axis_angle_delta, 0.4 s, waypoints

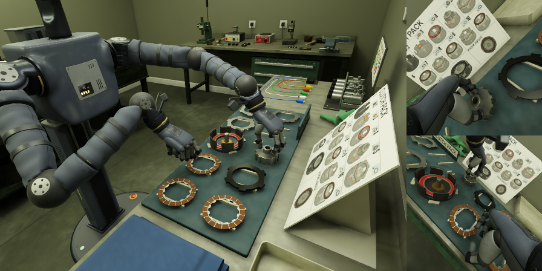R 496 -15 59, -8 8 -99, 98 19 -6, 19, tips 17 23 106, 17 70 107, 7 43 74, -10 41 66, -21 39 59. L 732 148 57, 0 1 -100, -97 25 0, 36, tips 15 -21 125, 24 -71 125, 7 -71 126, -10 -40 66, -21 -39 59. Base. Camera 856 -522 513, -41 75 -52, 89 45 -6

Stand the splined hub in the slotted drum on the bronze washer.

right position: 0.0 0.0 0.0; thumb: 0.0 0.0 0.0; index: 0.0 0.0 0.0; middle: 0.0 0.0 0.0; ring: 0.0 0.0 0.0; little: 0.1 0.0 0.1
left position: 0.0 0.0 0.0; gripper: 2.3; thumb: 0.0 -0.7 0.0; index: 0.0 0.8 0.0; middle: 0.0 0.7 0.0; ring: 0.0 0.0 0.0; little: 0.0 0.0 0.0
base: 0.0 0.0 0.0
